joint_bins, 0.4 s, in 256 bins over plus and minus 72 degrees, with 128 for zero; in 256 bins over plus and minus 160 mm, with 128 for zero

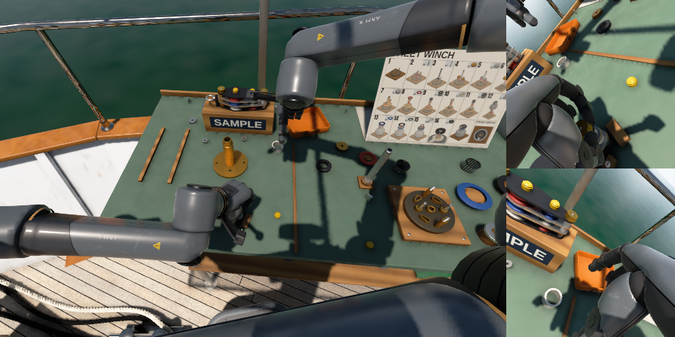R joints 104 66 -111 103 -113 61 -87, 580 -187 165, 0 0 -100, 91 -42 0, 71, tips 17 -13 122, 29 105 124, 6 44 75, -13 40 67. L joints 56 51 -94 133 15 -61 72, 386 -22 55, 1 3 -100, -76 65 1, 2, tips 19 -33 107, 25 -59 107, 6 -44 67, -13 -41 59. Torso joints 716. Base. Head -10 54. Camera 121 -14 611, 58 -10 -81, -17 -99 0

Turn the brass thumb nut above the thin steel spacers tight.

128 129 128 129 128 128 128 188 128 128 128 128 128 128 128 128 128 128 128 128 165 133 106 122 181 180 56 0 127 137 133 128 121 133 128 128 128 128 128 129 127 128 128 128 128 128
